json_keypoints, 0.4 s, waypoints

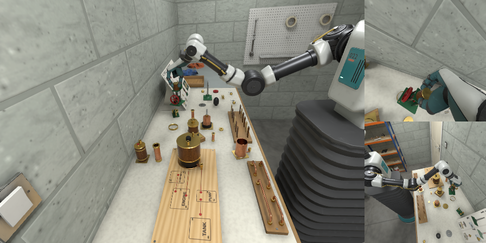R 661 -308 277, 0 1 -100, 94 -35 0, 21, tips 15 29 124, 23 62 125, 5 67 125, -10 42 56, -22 41 51. Base. Camera 556 572 592, 8 -85 -52, -100 -6 -6
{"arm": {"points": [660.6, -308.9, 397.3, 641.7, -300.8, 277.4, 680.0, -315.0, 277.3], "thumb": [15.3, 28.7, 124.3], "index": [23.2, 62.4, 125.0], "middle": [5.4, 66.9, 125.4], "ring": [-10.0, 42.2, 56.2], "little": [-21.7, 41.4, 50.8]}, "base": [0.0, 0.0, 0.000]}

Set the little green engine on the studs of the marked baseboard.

{"arm": {"points": [686.7, -276.6, 404.3, 676.3, -270.2, 284.2, 699.7, -282.4, 284.5], "thumb": [17.3, 50.6, 116.5], "index": [21.7, 52.4, 121.6], "middle": [5.4, 55.4, 121.3], "ring": [-10.4, 41.7, 56.9], "little": [-21.4, 41.4, 50.8]}}
